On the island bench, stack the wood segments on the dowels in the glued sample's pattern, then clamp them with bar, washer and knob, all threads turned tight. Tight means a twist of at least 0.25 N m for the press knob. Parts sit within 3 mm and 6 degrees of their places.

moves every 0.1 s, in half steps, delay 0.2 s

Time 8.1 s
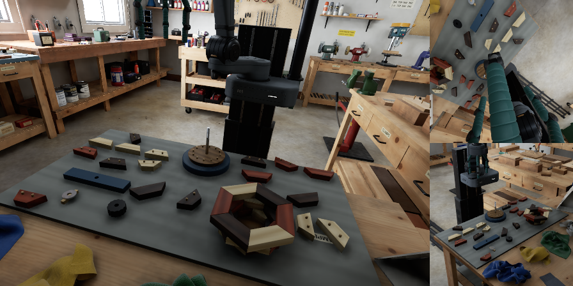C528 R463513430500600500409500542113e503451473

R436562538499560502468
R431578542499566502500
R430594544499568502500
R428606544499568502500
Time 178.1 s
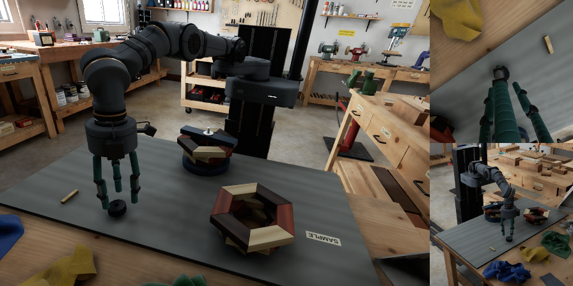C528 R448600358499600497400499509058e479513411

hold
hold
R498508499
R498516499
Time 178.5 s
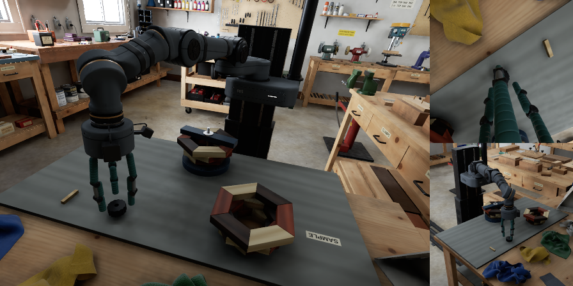C528 R447600358498600496400499509058e479515410

R498526499
R498530496500500500475
R499526497
R499518497
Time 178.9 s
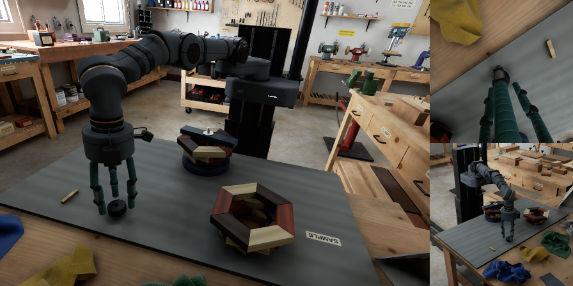C528 R447604358498600496400498509058e479518410

R498508499
hold
R500502500
hold
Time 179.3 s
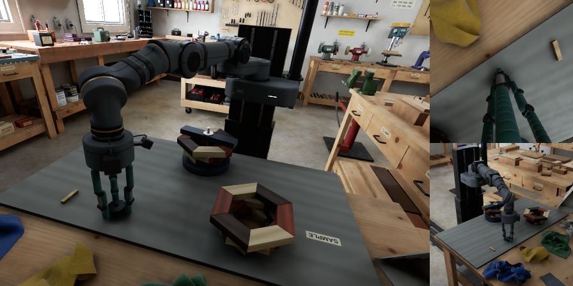C528 R446608357498600496400499509043e479522409

hold
R502500504500498500500
R510494511500490500500
R524480526502474501500
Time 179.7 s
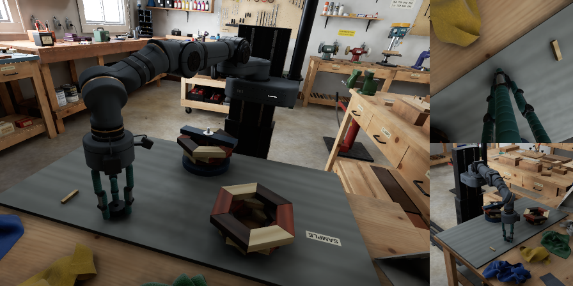C528 R446608357498600496400498509042e479522409

R540464546502460501500
R558444569501442498500e509390565
R574426586504428498500e522386578
R580412595504420498500e532388586
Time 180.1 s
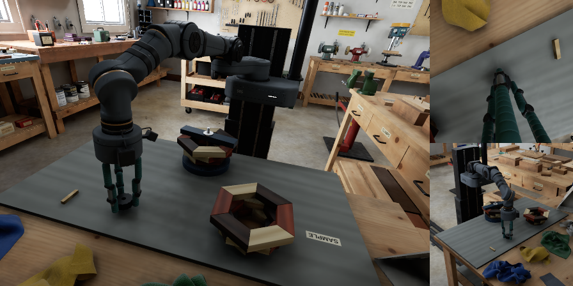C528 R451604362497600496401497491042e479508414

R584406597507416497500
R585410595507416497500
R583418594507416497500
R583434594505416496500
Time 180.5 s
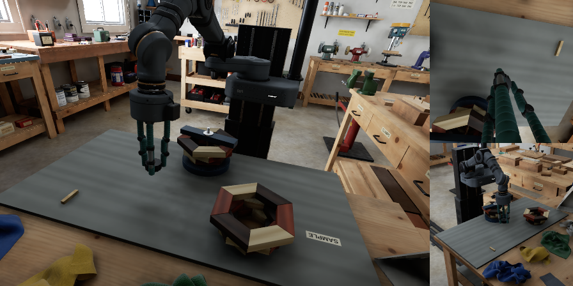C528 R467585382499600495422496437042e486483434

R583452594505416496500
R579472592505418496500
R577486588504420498500
R566498576502432497500
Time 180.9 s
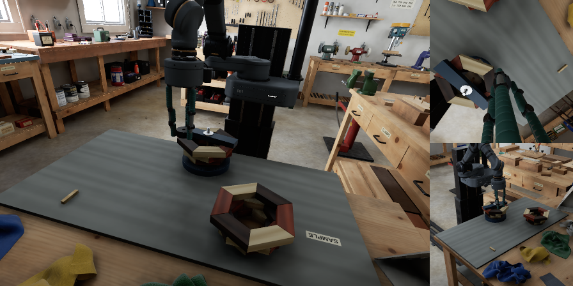C528 R485570402502600497475497403042e495465454

R552506561502444497500
R533510537502464497500
R517510518501482498500
hold
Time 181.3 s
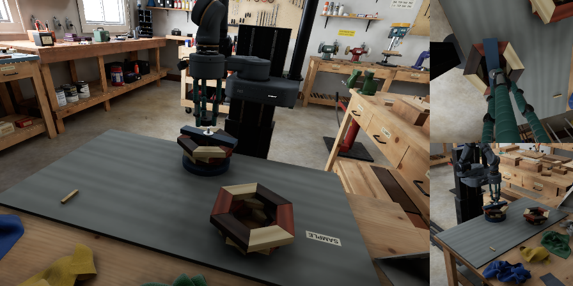C528 R499569419504600498526497403042e502458467

hold
R500500500
hold
hold
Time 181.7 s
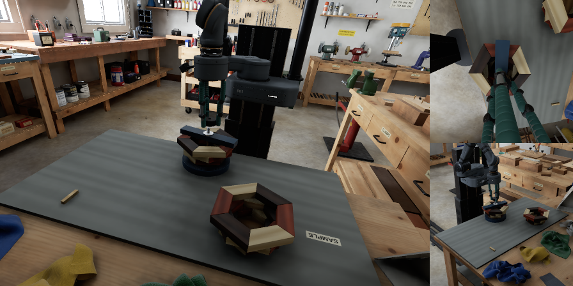C528 R501570421505600499533498406042e502458467

R498504499
R498508499502500501500
R499510497
R501508498
R500510500
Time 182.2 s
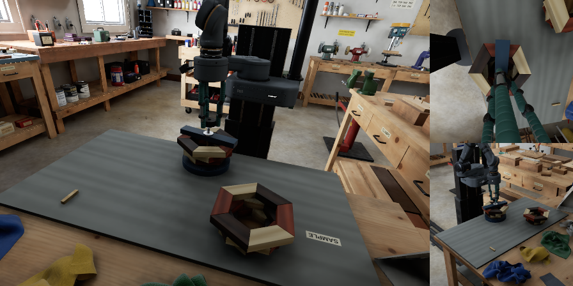C528 R501571421504600500533498406042e502458466

R499512502
hold
hold
R499502502
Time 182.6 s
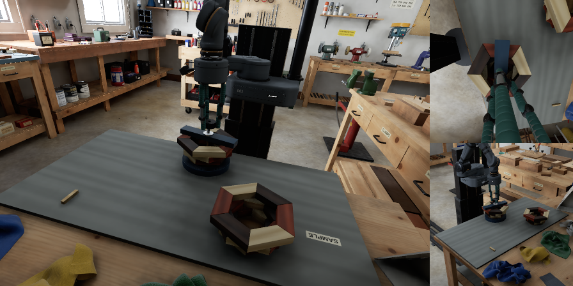C528 R501572421504600499533498406042e502459465

R499494502
R499492502
hold
hold
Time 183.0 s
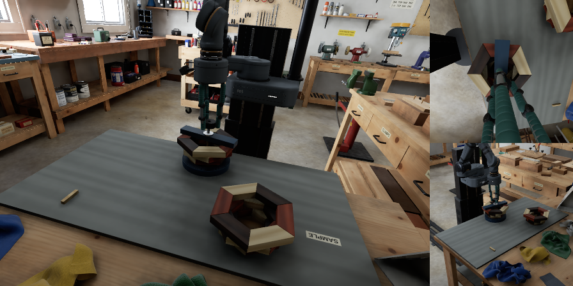C528 R501572421504600500533498406042e502459466

hold
hold
hold
hold
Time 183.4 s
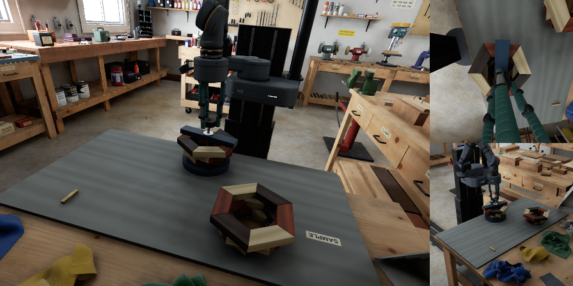C528 R501571421504600500533499406042e502458466

hold
R500504500
R500508500
R500510500
R500510500
R502508501
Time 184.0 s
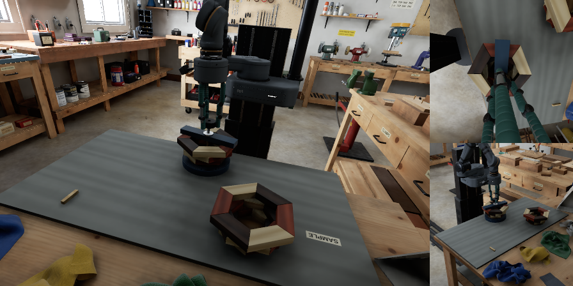C528 R501572421504600500533498406042e502459466

hold
hold
R502504501
R502508501
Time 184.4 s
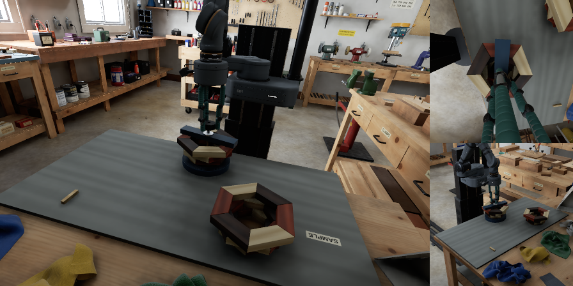C528 R501574421504600500533498406042e502459465

R501510498
R501510498500500500513
hold
hold
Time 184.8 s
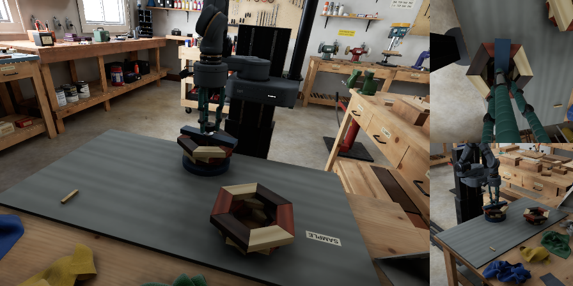C528 R501575421503600500533499406042e502460464

hold
R499500502
R499500502498496499500
R500500500500488500500e499502506
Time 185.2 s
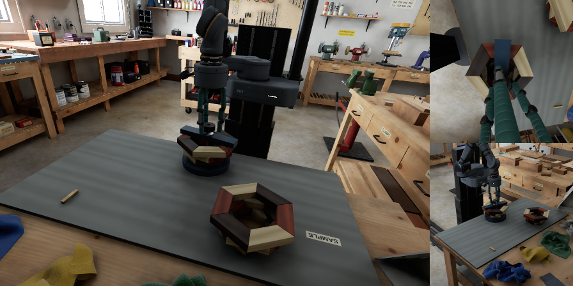C528 R501576421504600500533499406055e502460464

R500498500501470503500
R500498500500456504500
R500498500498448503500
R500498500500450504479
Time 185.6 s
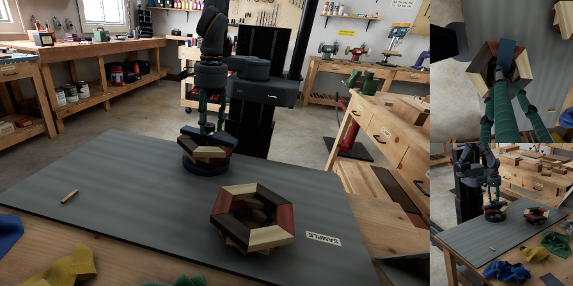C528 R501576421503600500548499412055e502460464

R500498500501466503500
R500500500502482501500
R500500500
hold
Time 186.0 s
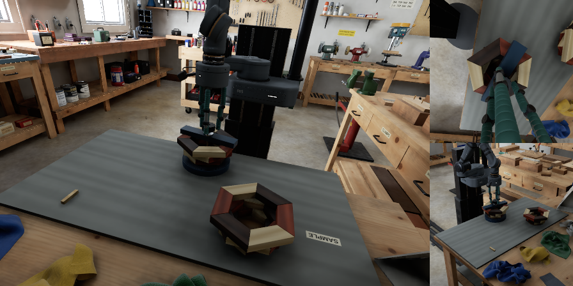C528 R501575421501600500572500431045e503460464

hold
hold
hold
R500500500500516500500
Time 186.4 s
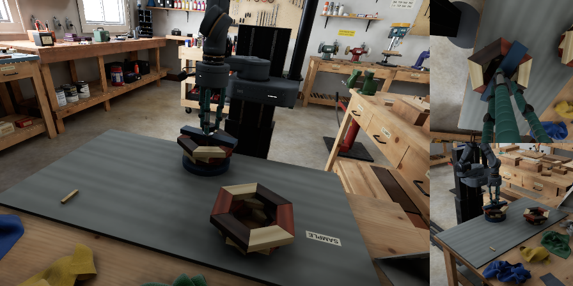C528 R501575421500600501573500432042e503460464

R500502500500536500500
R500502500500566500500
R500502500500592500500
R500502500500604500500
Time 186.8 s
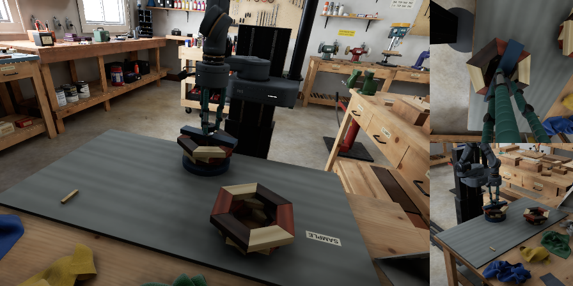C528 R501575421500600501559500419041e503460464

R500502500500606500500
R500502500500606500500
R500502500500606500500
R500502500500606500500
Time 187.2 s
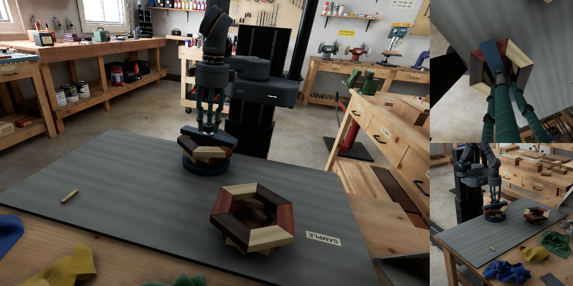C528 R501575421501600500485500401041e503460464

R500502500500606500500
R500502500500606500500
R500500500500606500500
R500500500500606500500
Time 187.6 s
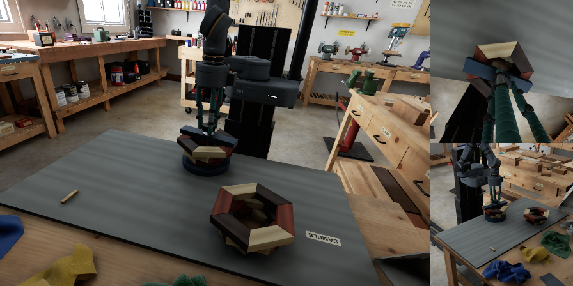C528 R501575421500600500419500442041e503460464

R500500500500606500500
R500500500500606500500
R500500500501606498500
R500500500501604498500
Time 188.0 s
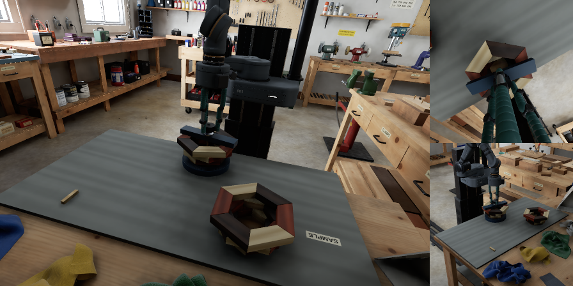C528 R501575421500600500402500518041e503460464

R500500500500606500500
R500500500500606500500e507526523
R500500500501606498500
R500500500498606499500
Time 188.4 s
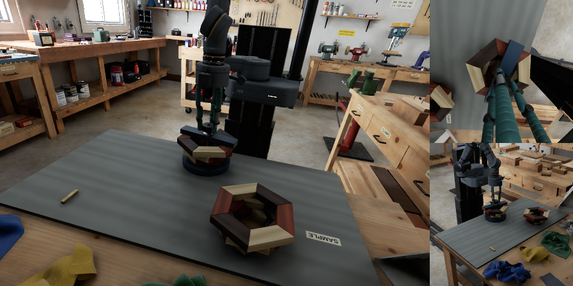C528 R501575421500600500445500583041e503460464

R500500500500606500500
R500500500500606500500
R500500500500606500500e503510507
R500500500500606500500
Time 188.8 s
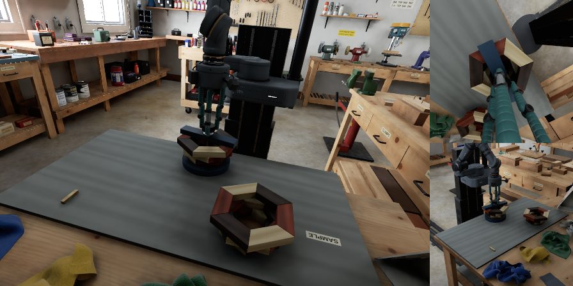C528 R501576421500600500521500598041e504464467

R500500500500606500500
R500500500500604500500
R500498500500602500500
R500498500500586500500
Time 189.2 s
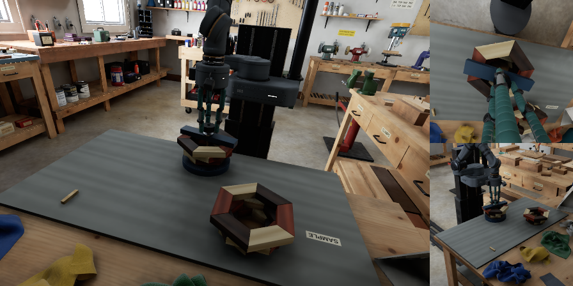C528 R501576421500600500585500553041e504465468

R500498500500560500510
R500498500500510500500
R500498500500462500500
R500500500500424500500
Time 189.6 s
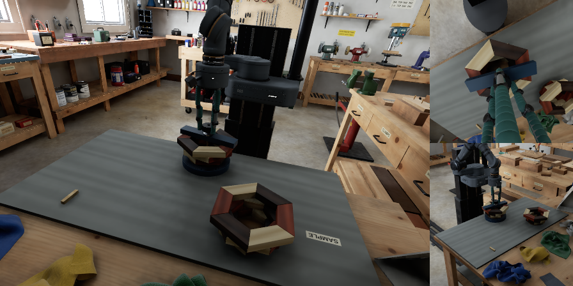C528 R501576421500600500600500502044e505466469

R501502498500402500500e500500500
R500502500500392500500
R501500503500392500500
R500500500500392500500
